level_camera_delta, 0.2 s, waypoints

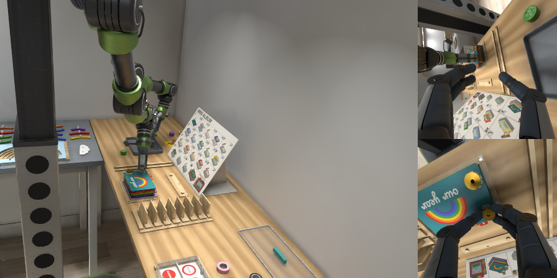R -202 758 1380, 1 100 0, -12 0 99, 13, tips 0 -16 145, 12 14 146, -12 15 147. L -198 680 1655, -20 50 -84, 4 86 51, 40, tips 0 29 146, 12 -28 147, -12 -28 147. Base. Camera 1629, 5 39 92, 99 -12 0

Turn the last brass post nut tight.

R500500500499570501487t500515494i500490496m500488496 L500500500500500500501t500499500i500501500m500501500 B500500500
